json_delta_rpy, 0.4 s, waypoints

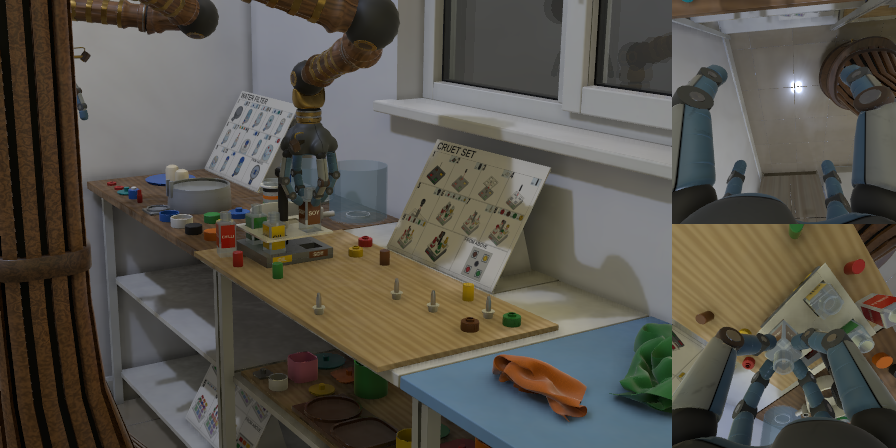R 549 -7 158, 0 0 -100, 0 100 0, 36, tips 0 -28 178, 28 0 177, 0 27 178, -28 0 177. L 111 655 309, 0 0 -100, 66 -75 0, 195, tips 0 110 179, 110 0 179, 0 -110 179, -110 0 179. Base. Camera -548 -2062 698, 48 84 -25, 87 -49 0

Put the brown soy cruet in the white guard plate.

{"right": {"position": {"x": 0.4, "y": -0.3, "z": -9.5}, "rotation": {"roll": -0.1, "pitch": -0.1, "yaw": -0.1}, "grip": 0.11, "thumb": {"thumb_x": 0.0, "thumb_y": 13.6, "thumb_z": -6.9}, "index": {"index_x": -20.2, "index_y": 0.1, "index_z": -10.6}, "middle": {"middle_x": 0.1, "middle_y": -21.0, "middle_z": -11.1}, "ring": {"ring_x": 20.1, "ring_y": 0.1, "ring_z": -10.3}}, "left": {"position": {"x": 0.0, "y": 0.1, "z": -0.1}}}
